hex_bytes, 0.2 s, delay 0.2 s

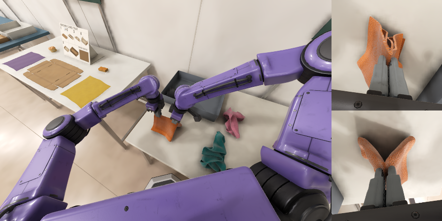R 51 528 311, -13 99 6, -41 0 -91, 8. L -41 529 353, 13 99 -5, 41 -1 91, 6. Base. Head -11 54. Camera 1489, 0 81 58, 100 0 0

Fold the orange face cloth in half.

7F27FF792800800800ED67ED7FE794800800800EBB800800800800800
